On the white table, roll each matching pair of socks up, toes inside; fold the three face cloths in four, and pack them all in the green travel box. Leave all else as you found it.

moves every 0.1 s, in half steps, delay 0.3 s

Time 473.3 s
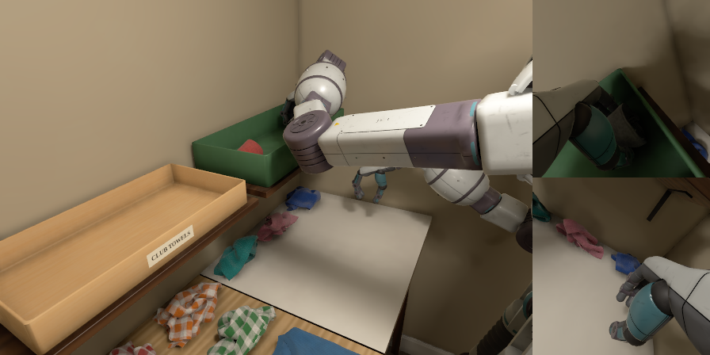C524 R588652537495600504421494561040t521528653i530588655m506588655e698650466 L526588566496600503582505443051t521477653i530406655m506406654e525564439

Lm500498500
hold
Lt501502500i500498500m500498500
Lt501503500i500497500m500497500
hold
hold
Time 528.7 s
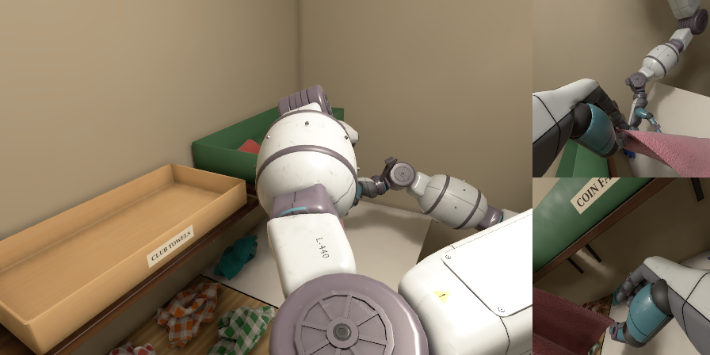C524 R542632479437540433427501569041t521528653i530589654m506589654e694649451 L534582445488587547424522439000t523451652i530432654m506433653e515564297

hold
hold
hold
hold
R490504497500496500500
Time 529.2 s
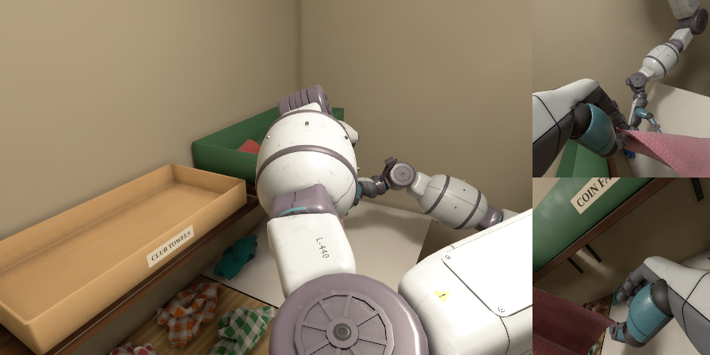C524 R542632479437540433427501569041t521528653i530589654m506589654e694649451 L534582445488587547424522439000t523451652i530432654m506433653e515564297

R481508492502494500500t501504500i500498500m500499500
R470512484502492502500t500500501i500500501
R464516480500490502500t500501500i499500500m501500500
R465514474500488500500t500504500i500497500m500498500
R470512468500490500500t500502500
R474510463500492500500t500502500i500498500m500499500e475504491
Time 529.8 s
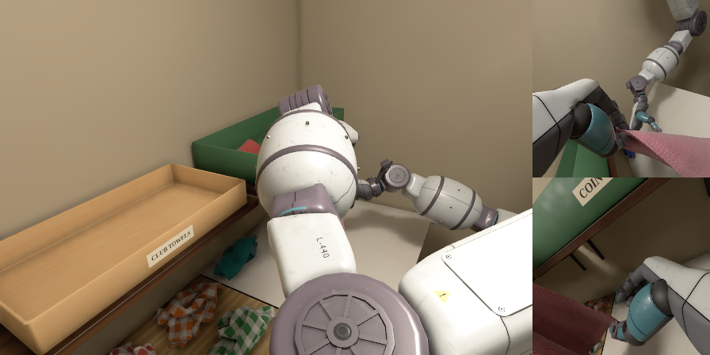C524 R537635476441540430424500565039t521529653i530588655m506588654e690648453 L534582445487587547424522439000t523451652i530432654m506433653e515564297

R479510459500492500500t500505499i500496499m500498500e480506485
R486506464500494500500t500501500i500499500
R491500475502496500500t500502500i500498500m500499500
R496502485t500498501i500501501
R499500494500498500500m500499500 L500500500
